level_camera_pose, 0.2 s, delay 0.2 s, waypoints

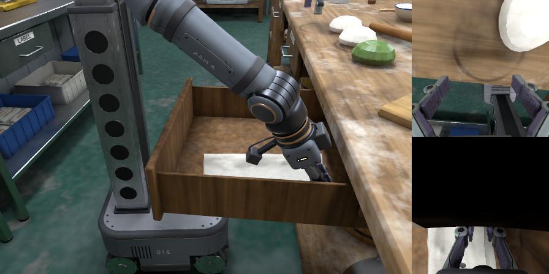R 218 408 461, 52 85 8, -13 17 -98, 18. L 355 225 1127, 0 100 0, 1 0 -100, 106. Camera 1079, -1 54 84, 100 3 0
R554602365552585508487517402018 L589556532500600500501500400106

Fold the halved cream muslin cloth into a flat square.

R548594365552585509488518402021
